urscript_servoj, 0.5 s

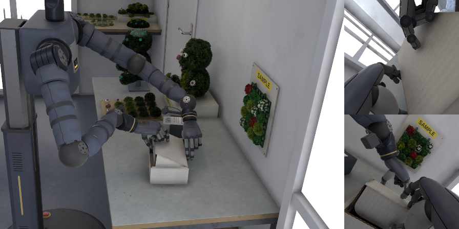R joints 25 45 -70 125 -25 -68 83, 471 -115 110, 46 9 -88, 88 4 47, 37, tips 15 10 124, 15 80 125, 6 44 74, -9 41 66, -21 39 60. L joints 60 6 -81 47 114 -42 -75, 593 -103 55, 9 -25 -96, -3 97 -26, 67, tips 15 -6 124, 23 -88 125, 6 -88 125, -10 -41 66, -21 -40 59. Torso joints 769. Base. Camera 402 -1706 1038, 6 89 -45, 100 -3 7
servoj([0.4358, 0.7767, -1.2166, 2.1810, -0.4318, -1.1842, 1.4460]) # right
rq_move(157) # right
set_thumb([0.015, 0.010, 0.124]) # right
set_index([0.015, 0.080, 0.125]) # right
set_middle([0.006, 0.044, 0.074]) # right
set_ring([-0.009, 0.041, 0.066]) # right
set_little([-0.021, 0.039, 0.060]) # right
servoj([1.0532, 0.0985, -1.4153, 0.8287, 1.9879, -0.7287, -1.3035]) # left
rq_move(76) # left
set_thumb([0.015, -0.006, 0.124]) # left
set_index([0.023, -0.088, 0.125]) # left
set_middle([0.006, -0.088, 0.125]) # left
set_ring([-0.010, -0.041, 0.066]) # left
set_little([-0.021, -0.040, 0.059]) # left
set_torso([0.769])
set_base([0.000, 0.000, 0.0000])

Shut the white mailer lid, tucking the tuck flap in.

servoj([0.5595, 0.7654, -1.1782, 2.1890, 0.0715, -1.3087, 1.2867]) # right
rq_move(163) # right
set_thumb([0.015, 0.012, 0.124]) # right
set_ring([-0.009, 0.040, 0.066]) # right
servoj([1.0505, 0.0969, -1.4139, 0.8252, 1.9889, -0.7307, -1.3112]) # left
set_index([0.024, -0.088, 0.125]) # left
set_little([-0.022, -0.040, 0.059]) # left
set_torso([0.771])
set_base([0.000, 0.000, 0.0003])
